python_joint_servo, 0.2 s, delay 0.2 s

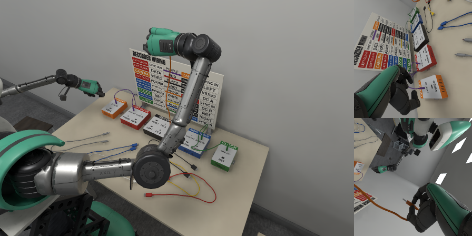R joints 79 57 -22 75 135 -91 -123, 494 -296 627, 74 63 -21, -65 76 0, 0, tips 19 36 106, 19 55 108, 7 45 63, -10 43 56, -22 42 51. L joints 45 55 -48 106 60 -52 -34, 547 193 179, 43 19 -88, -40 92 1, 10, tips 18 -29 106, 17 -65 108, 6 -43 74, -10 -40 66, -21 -39 60. Torso joints 319. Base. Camera -30 -670 917, 61 36 -70, 49 -87 -1
right.servo_j([1.372, 1.002, -0.379, 1.303, 2.349, -1.593, -2.138])
right.gripper.move(0.000)
right.move_thumb(0.019, 0.036, 0.106)
right.move_index(0.019, 0.055, 0.108)
right.move_middle(0.007, 0.045, 0.063)
right.move_ring(-0.010, 0.043, 0.056)
right.move_little(-0.022, 0.042, 0.051)
left.servo_j([0.787, 0.952, -0.844, 1.850, 1.041, -0.901, -0.598])
left.gripper.move(0.010)
left.move_thumb(0.018, -0.029, 0.106)
left.move_index(0.017, -0.065, 0.108)
left.move_middle(0.006, -0.043, 0.074)
left.move_ring(-0.010, -0.040, 0.066)
left.move_little(-0.021, -0.039, 0.060)
torso.move(0.319)
base.move(0.000, 0.000, 0.000)

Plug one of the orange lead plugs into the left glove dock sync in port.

right.servo_j([1.525, 0.934, -0.408, 1.203, 2.291, -1.646, -2.078])
right.move_thumb(0.020, 0.041, 0.104)
right.move_index(0.020, 0.050, 0.105)
right.move_little(-0.021, 0.042, 0.051)
